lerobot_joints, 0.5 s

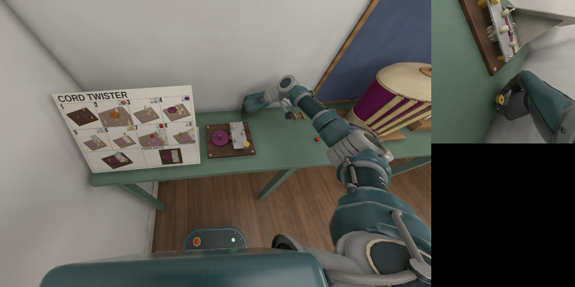R joints 56 40 -58 61 108 -65 -116, 654 -181 796, 47 17 -86, -32 95 1, 10, tips 15 29 124, 15 64 126, 7 44 67, -10 40 59, -21 40 54. Torso joints 653. Base. Camera 123 -7 1360, 53 -2 -85, -4 -100 0
{"j1.pos": 56.4, "j2.pos": 39.8, "j3.pos": -58.3, "j4.pos": 60.7, "j5.pos": 107.7, "j6.pos": -65.1, "j7.pos": -116.2, "grip.pos": 10, "thumb_x.pos": 15.3, "thumb_y.pos": 28.7, "thumb_z.pos": 124.1, "index_x.pos": 15.4, "index_y.pos": 63.7, "index_z.pos": 125.8, "middle_x.pos": 6.8, "middle_y.pos": 43.6, "middle_z.pos": 67.3, "ring_x.pos": -9.7, "ring_y.pos": 39.7, "ring_z.pos": 59.5, "little_x.pos": -21.3, "little_y.pos": 40.1, "little_z.pos": 53.9, "t1.pos": 653.3, "forward.pos": 0.0, "left.pos": 0.0, "turn_left.pos": 0.0}

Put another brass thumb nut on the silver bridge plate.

{"j1.pos": 56.0, "j2.pos": 46.2, "j3.pos": -57.8, "j4.pos": 74.4, "j5.pos": 104.7, "j6.pos": -60.9, "j7.pos": -103.7, "grip.pos": 0, "thumb_x.pos": 16.1, "thumb_y.pos": 40.4, "thumb_z.pos": 120.9, "index_x.pos": 17.1, "index_y.pos": 51.6, "index_z.pos": 122.5, "middle_x.pos": 6.8, "middle_y.pos": 44.1, "middle_z.pos": 63.0, "ring_x.pos": -9.7, "ring_y.pos": 41.1, "ring_z.pos": 56.5, "little_x.pos": -21.4, "little_y.pos": 41.2, "little_z.pos": 51.8, "t1.pos": 653.3, "forward.pos": 0.0, "left.pos": 0.1, "turn_left.pos": 0.0}
